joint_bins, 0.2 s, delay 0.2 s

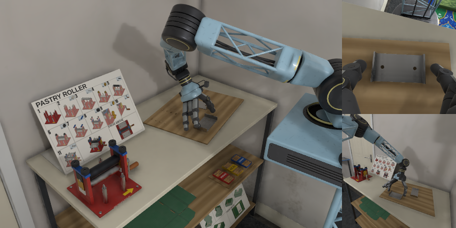R joints -27 70 -52 98 -141 -72 43, 584 -116 901, -56 -6 -83, -10 99 0, 131, tips 0 -78 176, 30 125 156, 0 76 178, -30 124 157. Torso joints 615. Camera -66 1014 1707, 51 -68 -52, -80 -60 -1

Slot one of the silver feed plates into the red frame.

128 129 129 128 129 129 128 205 128 131 128 128 128 128 128 124 128 128 128 128 128
